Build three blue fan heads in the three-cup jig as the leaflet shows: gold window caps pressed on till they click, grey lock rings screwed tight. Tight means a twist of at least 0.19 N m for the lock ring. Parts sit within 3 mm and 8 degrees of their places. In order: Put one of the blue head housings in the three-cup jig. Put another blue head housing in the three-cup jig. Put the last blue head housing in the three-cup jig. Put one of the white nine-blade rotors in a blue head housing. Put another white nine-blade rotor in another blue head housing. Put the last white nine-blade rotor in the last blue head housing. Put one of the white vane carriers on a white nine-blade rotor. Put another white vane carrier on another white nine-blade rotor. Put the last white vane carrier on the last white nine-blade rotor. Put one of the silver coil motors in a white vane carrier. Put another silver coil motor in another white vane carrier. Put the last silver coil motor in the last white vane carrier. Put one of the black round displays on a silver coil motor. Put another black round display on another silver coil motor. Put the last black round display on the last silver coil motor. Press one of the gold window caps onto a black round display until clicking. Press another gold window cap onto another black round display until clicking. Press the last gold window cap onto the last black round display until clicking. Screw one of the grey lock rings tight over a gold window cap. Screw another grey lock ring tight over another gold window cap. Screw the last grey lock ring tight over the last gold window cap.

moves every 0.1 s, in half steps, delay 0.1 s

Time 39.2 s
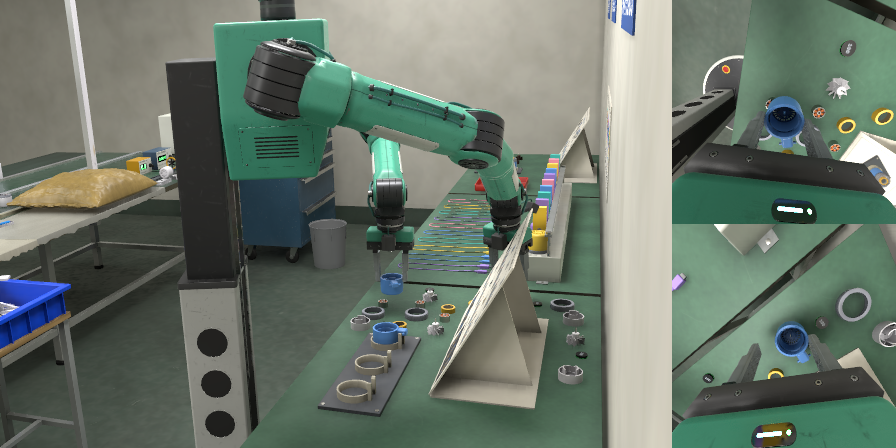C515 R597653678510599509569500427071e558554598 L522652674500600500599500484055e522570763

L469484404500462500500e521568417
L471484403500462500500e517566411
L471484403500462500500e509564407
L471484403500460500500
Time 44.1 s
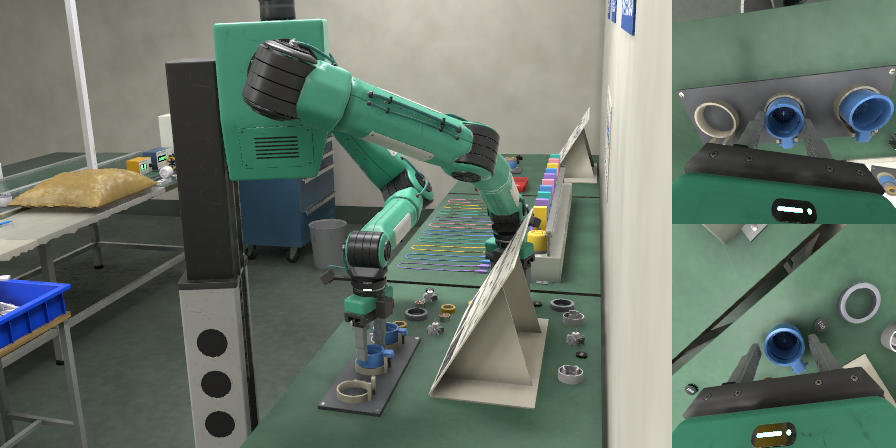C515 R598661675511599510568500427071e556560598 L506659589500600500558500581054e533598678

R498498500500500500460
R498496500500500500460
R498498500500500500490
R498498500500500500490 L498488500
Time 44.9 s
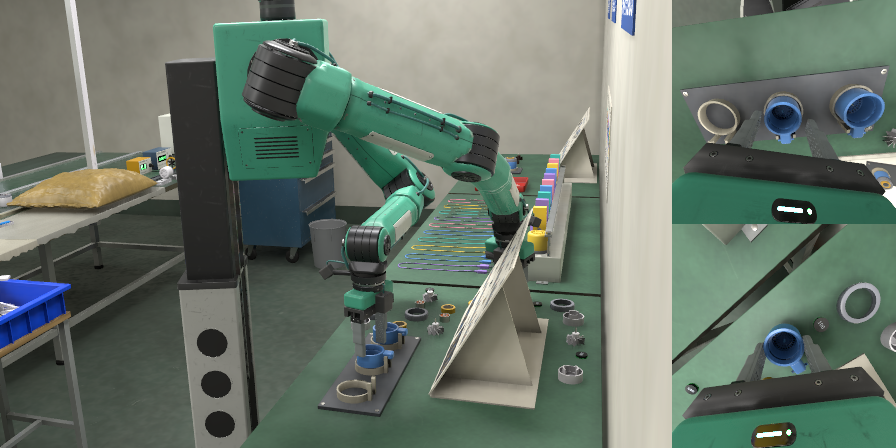C515 R598660675511599510568500427055e557558597 L507654591500600500558500581065e535596680

R458424492502480498500e538434454 L512466579
R437412487504472498500 L517476597
R429410482504468498500 L518482603
R430416472504464498500 L518486605
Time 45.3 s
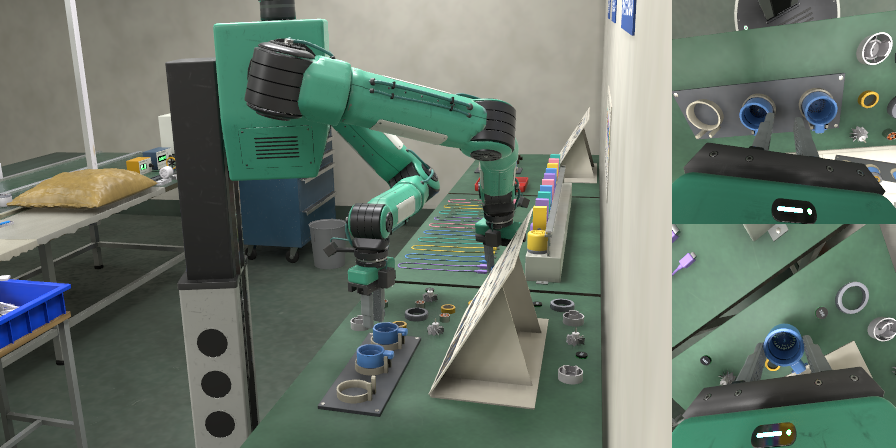C515 R590646674511599513577499436055e563547589 L509648605500600500557500582029e538594693

R438426461504462498500e520438435 L518488605
R447438451504460500500e516444431 L518490605
R459452440504460500500e510458427 L518490605
R468464432504460500500e506468422 L516492603502498500500
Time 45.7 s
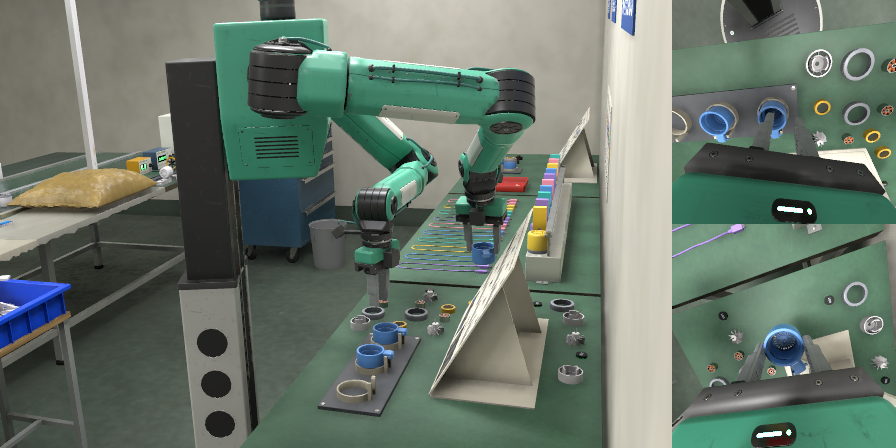C515 R578631667509598518591499459055e568533576 L513646627501600500557500582029e540589716

R472470427504460500500e502470420 L518490601
R472480419502460500500e497476418 L515492597
R469486414502460500500e493476418 L515490587
R457496408502460502500 L512494571
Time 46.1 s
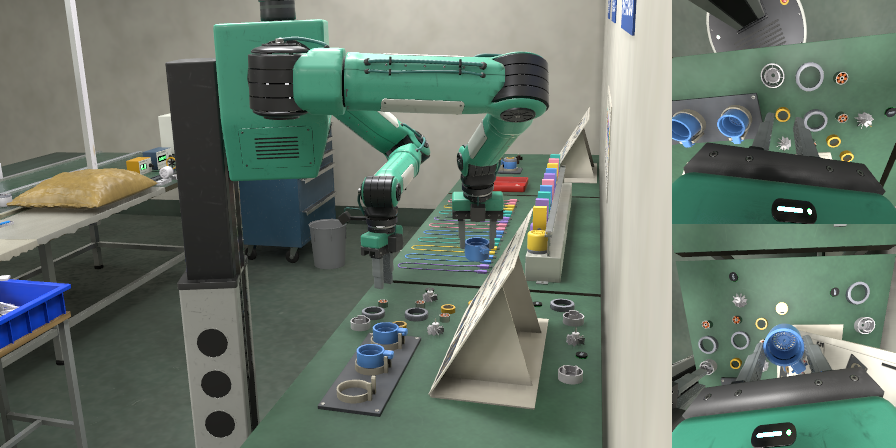C515 R571624650503597523599499490055e568525555 L517644651501600500557500582029e536578743

R441504407500464502500 L509496550
R429514408498468500500 L504496530
R421520412498470500500
R417524416498472500500
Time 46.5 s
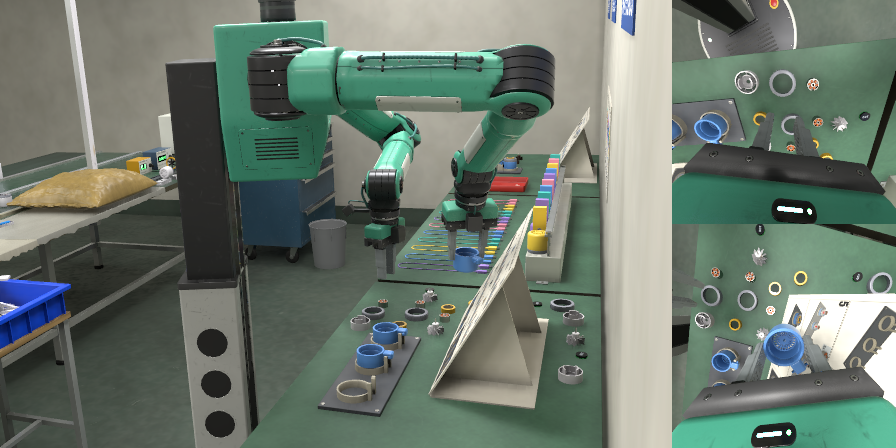C515 R559626631497597523599499515055e565524539 L519643661501600500557500582029e533574751

R415524419498474500500e474526433
R415524421496476500500e470536428
R416524421496476498500e460552424
R416526421496476498500e449560417
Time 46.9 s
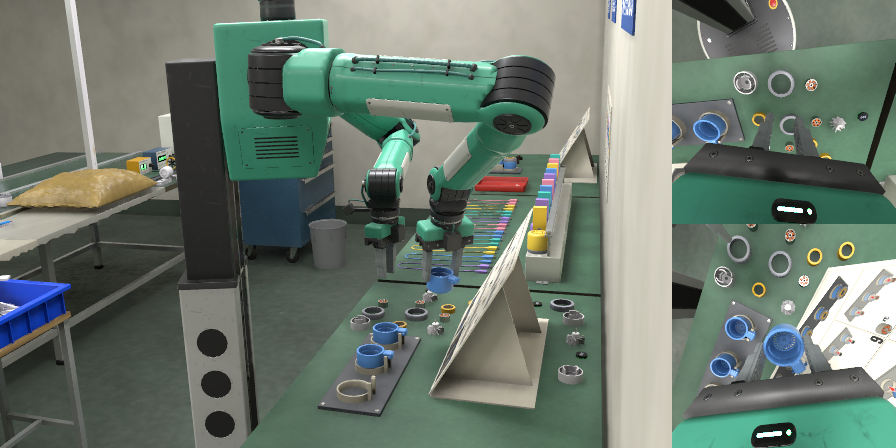C515 R542632614493598520594500534055e558531524 L519643661501600500557499582029e533574751

R416524423498476498500e433570410
R414524423498476500500e427562412
R414524423498478498500e417558412
R416526425498478498500e407554417
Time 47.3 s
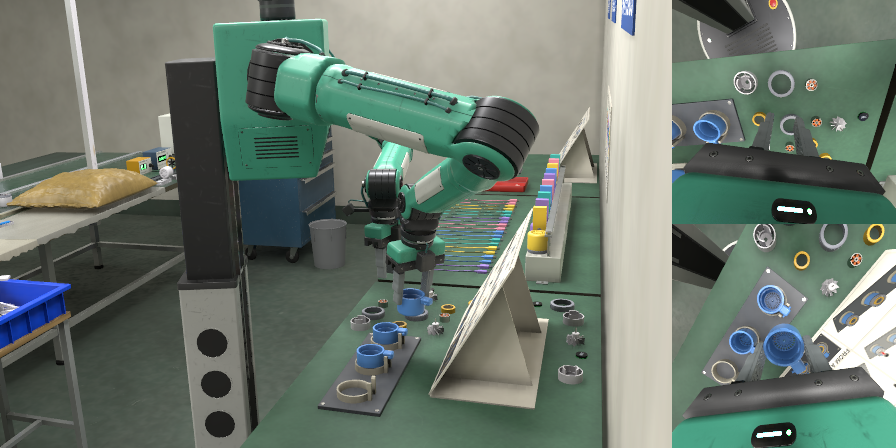C515 R526636600491598517588500548055e548542510 L519643661501600500557499582029e533573751

R416526425498476498500e402546421
R418524424496476498500e402532427
R418524426496478498500e396524428
R422524430498478498500e390516436
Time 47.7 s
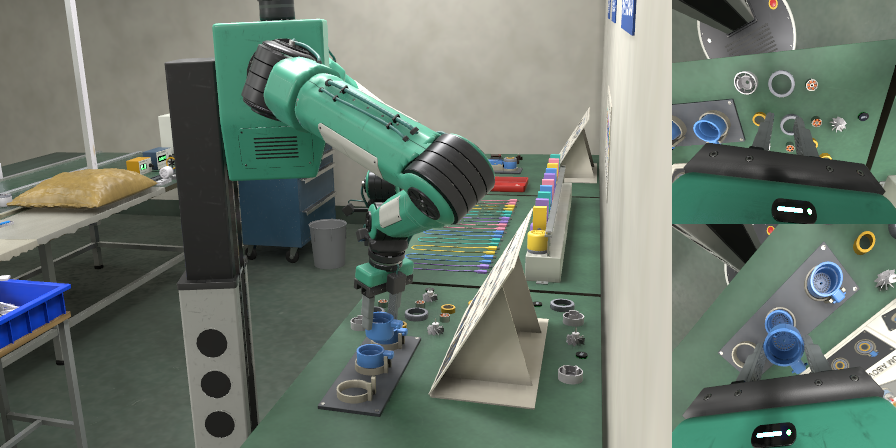C515 R509642584490599513579500562055e528551493 L519643661500600500557499582029e533573751

R428522436498480498500e403504445
R443516447498484498500e418498458
R458512462498488498500e440496471
R473508477
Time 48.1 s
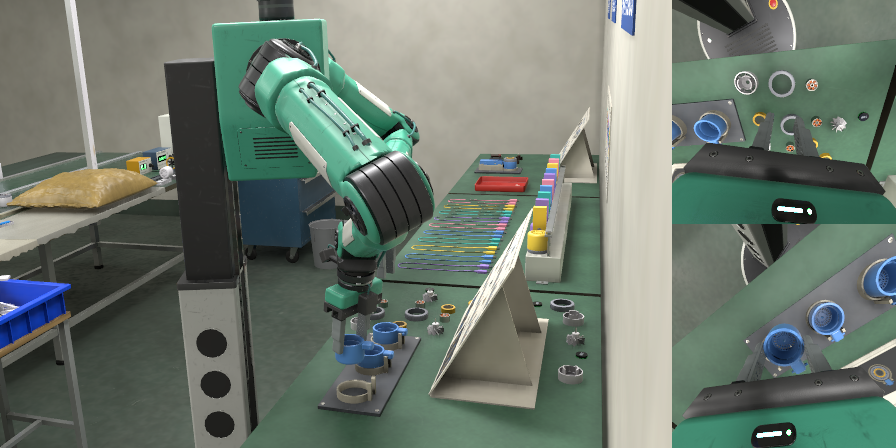C515 R494647569489599510568500573055e504553480 L519643661501600501557499582029e533573751

L500500502
R496500498500500500500
hold
hold
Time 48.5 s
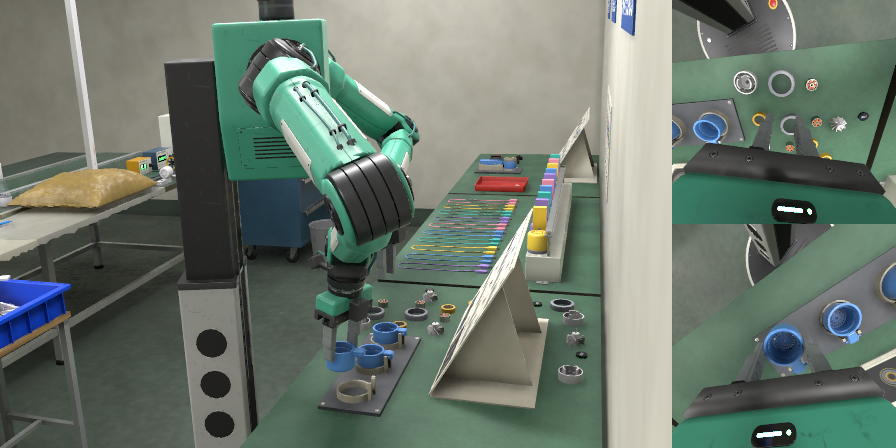C515 R491648567490599510567500575055e502552479 L519643661500600501557499582029e533573751

R498498502
hold
R498500504 L498500504
hold
hold
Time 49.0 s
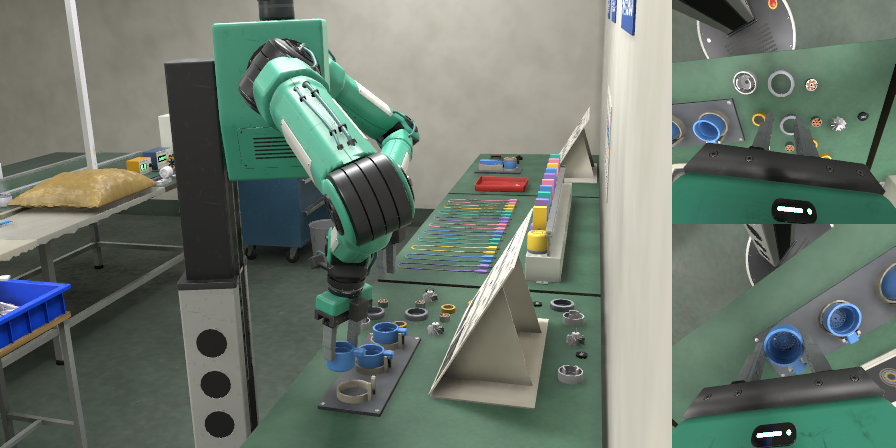C515 R491648567490599510567500575055e502553479 L519643661501600501557499582029e533573751

R498500500
L498498500
hold
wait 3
R509498489
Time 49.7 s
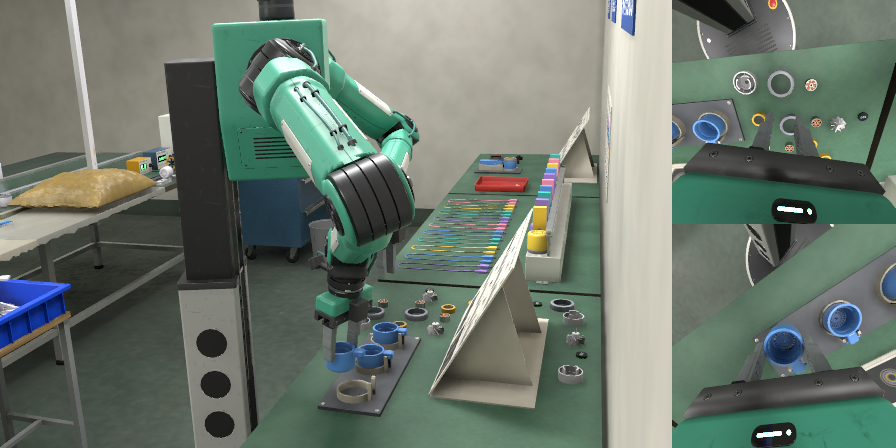C515 R491648567490599510567500574055e502553479 L519643661501600501557499582029e533573751

R521500481
R523502477
R519504481
R513504487
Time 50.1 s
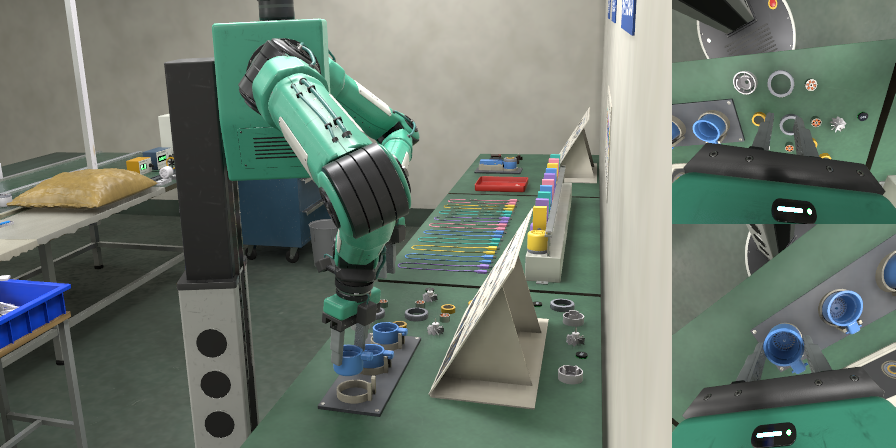C515 R495649563490599510567500574055e501549478 L519643661501600501557499582029e533573751

R508506494
R504514496
R500520500
R498524502
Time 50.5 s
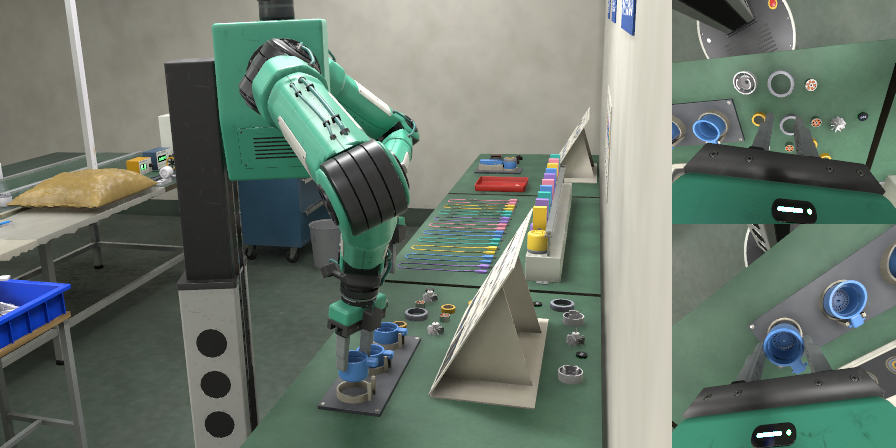C515 R497652561490599510567500574055e501549478 L519643661501600501557499582029e533573751

R496526502
R496528502
R498528502
R498524502
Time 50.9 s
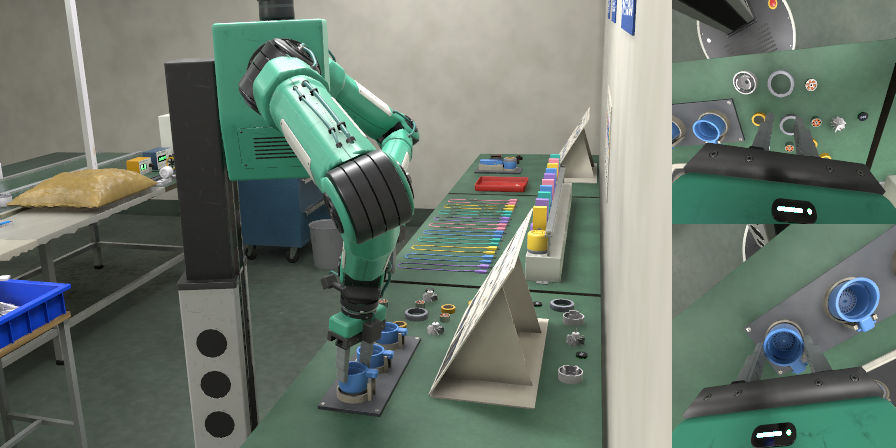C515 R497658562490599510567500574055e503553479 L519643661501600501557499582029e533573751

R498520500
hold
hold
hold
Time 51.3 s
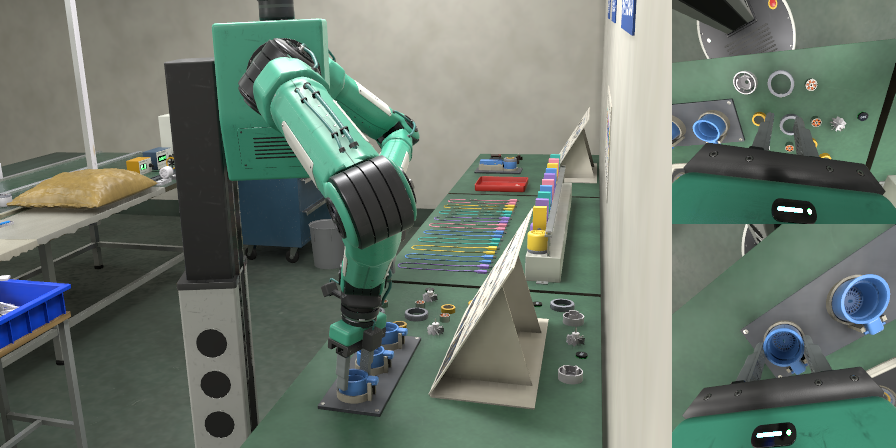C515 R497660561489599510567500574055e503554480 L519643661501600501557499582029e533573751

hold
hold
R498502502500500498511
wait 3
R498488500 L504502508
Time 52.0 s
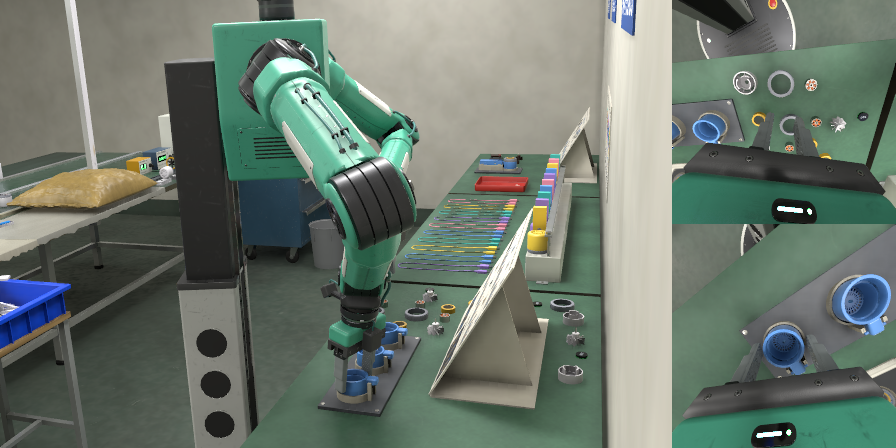C515 R497661561490599510567499574066e503554480 L519643661501600501557499582029e533573751

R498472500 L517506517
R512458495500506500500 L536514532
R531454486498520500500 L557522549
R557462473498536500464 L569528560500498500500
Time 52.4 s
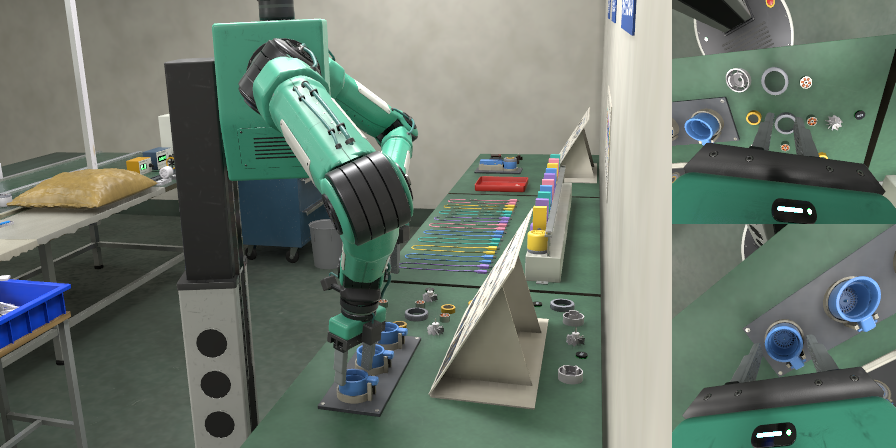C515 R499655561490599510569499572066e500549477 L525645666501600501557499582029e531569757

R582478459498552500500e483454481 L574530566
R598490453500562500500 L572528562e488462535
R604498452500564500500 L565526557e493466526
R604502452500562500500 L553520545
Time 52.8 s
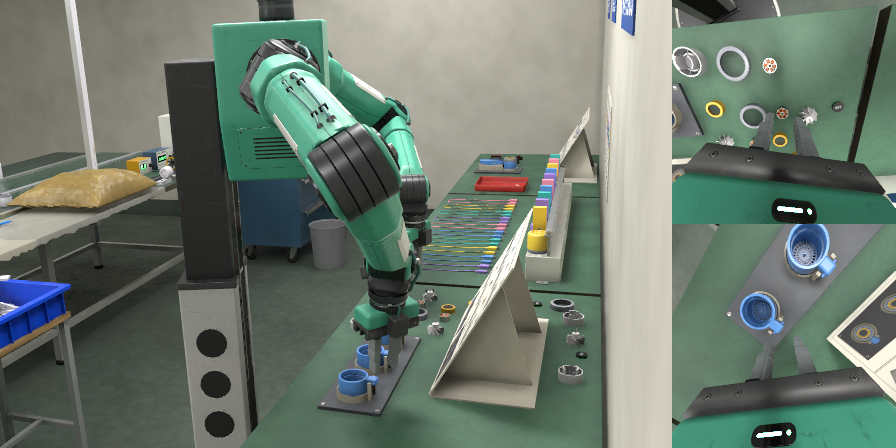C515 R514650553494599512589500546030e497542474 L538651677500600501556499583029e528563763

R604504452498562500500 L536514532
R604502452498560500500 L521508519
R604504456498556500500 L509504510
R608504460498552498500
